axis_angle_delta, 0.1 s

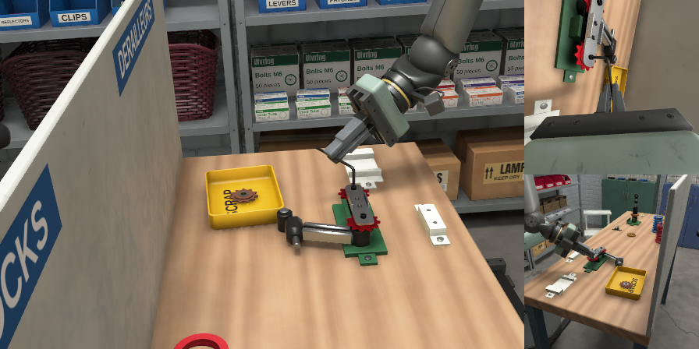R 542 -96 87, 76 36 -53, 47 26 85, 3. Camera 662 826 529, 0 -89 -46, -100 4 -6

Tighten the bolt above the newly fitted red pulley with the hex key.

position: -0.1 -0.1 -0.1; rotation: 0.11 0.36 0.93 4.0; gripper: 0.0
